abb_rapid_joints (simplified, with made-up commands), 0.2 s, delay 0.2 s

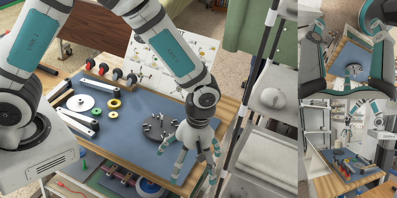R joints 32 22 120 0 38 -122, 439 -241 198, 0 0 -100, 0 100 0, 158, tips 0 -90 147, 85 -28 147, 53 73 147, -53 73 147, -85 -28 147. Torso joints 784. Base. Camera -55 -645 908, 49 61 -62, 80 -60 5
MoveAbsJ [32.5,22.1,119.8,-0.1,38.2,-122.4], v10, fine, tool0;
g_MoveTo 158.1;
Set_thumb [0.0,-89.8,146.7];
Set_index [85.5,-27.9,146.7];
Set_middle [52.8,72.8,146.7];
Set_ring [-52.8,72.8,146.7];
Set_little [-85.5,-27.9,146.7];
Set_torso [784.4];
Set_base [0.0,0.0,0.0];

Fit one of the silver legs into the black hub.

MoveAbsJ [32.6,21.6,119.7,-0.1,38.8,-122.5], v150, fine, tool0;
Set_torso [741.6];
Set_base [-0.1,0.0,0.0];
